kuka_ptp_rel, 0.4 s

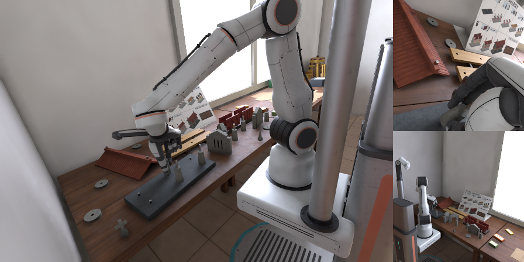R joints -54 7 117 -66 83 95, 441 268 873, 4 -4 -100, 70 -71 6, 17, tips 21 45 176, 34 83 178, 8 83 177, -15 61 79, -31 59 72. Torso joints 387. Base. Camera -101 631 1255, 64 -67 -38, -75 -65 -13

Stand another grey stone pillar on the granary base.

PTP_REL {A1 0.07, A2 0.63, A3 0.58, A4 0.10, A5 -1.16, A6 1.26}
GRIP(2.6)
